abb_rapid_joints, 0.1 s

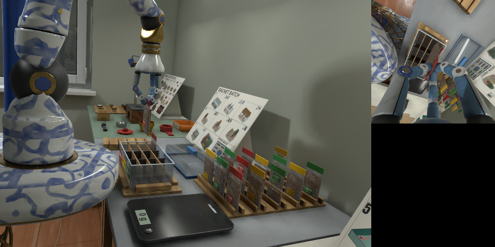R joints -27 3 25 119 -1 56 38, 295 297 232, 1 1 -100, 97 25 1, 4, tips 0 -11 146, 8 4 145, -9 5 146. Torso joints 514. Base. Camera 316 -609 367, 11 97 -21, 99 -10 9
MoveAbsJ [-26.8,3.4,25.0,119.0,-1.4,55.8,37.8], vmax, fine, tool0;
g_MoveTo 4.1;
Set_thumb [0.0,-10.7,146.0];
Set_index [7.7,4.3,145.1];
Set_middle [-9.3,5.1,145.5];
Set_torso [514.1];
Set_base [0.0,0.0,0.0];

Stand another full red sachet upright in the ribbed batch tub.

MoveAbsJ [-27.1,4.6,24.9,120.6,-2.2,53.1,39.2], vmax, fine, tool0;
g_MoveTo 2.7;
Set_thumb [0.0,-9.8,145.6];
Set_index [7.1,3.6,144.7];
Set_middle [-9.0,4.7,145.3];
